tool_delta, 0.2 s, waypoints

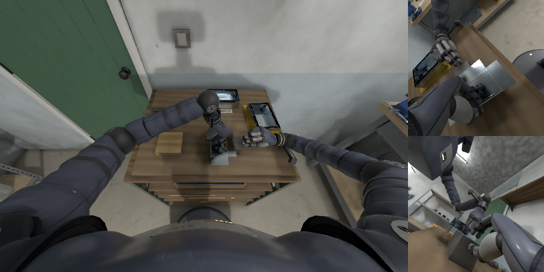R 189 533 322, -91 42 0, -42 -91 0, 19, tips 15 30 124, 23 64 126, 6 64 125, -10 40 66, -22 39 59. L 35 524 324, -39 92 0, -92 -39 -1, 0, tips 16 -34 124, 22 -46 122, 6 -48 122, -10 -43 56, -22 -41 51. Base. Head 0 56. Camera 615, 0 83 56, 100 0 0

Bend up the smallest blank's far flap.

R499499500500500500501t500499500i500500500m500500500r500500500l500500500 L501501507495501500500t505461479i498509496m498513493r500500500l501501501 B500500500 E500500
